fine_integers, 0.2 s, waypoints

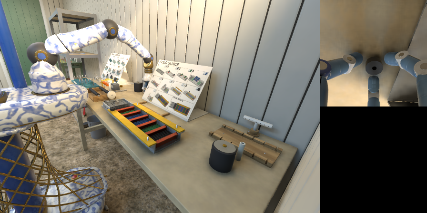R 648 -11 19, -2 -7 -100, -33 -94 7, 37, tips 0 -26 147, 23 13 147, -23 13 147. Base. Camera 27 -889 348, 60 71 -38, 77 -63 4
64771,-1133,1888,30221,-5222,-77,3675,0,-2616,14664,2272,1311,14667,-2309,1346,14679,0,0,0

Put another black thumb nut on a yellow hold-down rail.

64782,-1129,1859,30221,-5222,-84,2282,0,-1716,14664,1572,911,14667,-1509,846,14680,-8,13,0
